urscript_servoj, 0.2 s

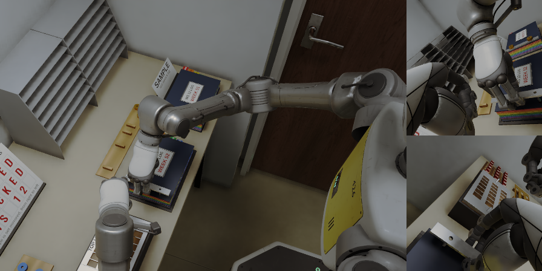R joints 43 26 -41 101 69 -78 -30, 595 -13 78, 1 0 -100, 1 100 0, 13, tips 16 36 134, 26 65 135, 7 65 135, -11 47 60. L joints 82 62 -109 106 -12 -1 98, 618 90 160, 13 -23 -96, -49 83 -27, 0, tips 25 -68 94, 24 -58 110, 6 -43 69, -11 -41 63. Torso joints 777. Base. Camera 346 483 1128, 12 -56 -82, -95 -31 8
servoj([0.7470, 0.4564, -0.7075, 1.7650, 1.1962, -1.3597, -0.5178]) # right
rq_move(223) # right
set_thumb([0.016, 0.036, 0.134]) # right
set_index([0.026, 0.065, 0.135]) # right
set_middle([0.007, 0.065, 0.135]) # right
set_ring([-0.011, 0.047, 0.060]) # right
servoj([1.4326, 1.0783, -1.9103, 1.8543, -0.2107, -0.0143, 1.7171]) # left
rq_move(255) # left
set_thumb([0.025, -0.068, 0.094]) # left
set_index([0.024, -0.058, 0.110]) # left
set_middle([0.006, -0.043, 0.069]) # left
set_ring([-0.011, -0.041, 0.063]) # left
set_torso([0.777])
set_base([0.000, 0.000, 0.0000])

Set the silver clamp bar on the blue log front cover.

servoj([0.7447, 0.4514, -0.7134, 1.7496, 1.2025, -1.3564, -0.5318]) # right
rq_move(254) # right
set_thumb([0.015, 0.049, 0.130]) # right
set_index([0.025, 0.059, 0.133]) # right
set_middle([0.006, 0.059, 0.132]) # right
set_ring([-0.011, 0.046, 0.060]) # right
set_thumb([0.024, -0.065, 0.103]) # left
set_index([0.023, -0.050, 0.075]) # left
set_base([0.000, 0.000, 0.0001])
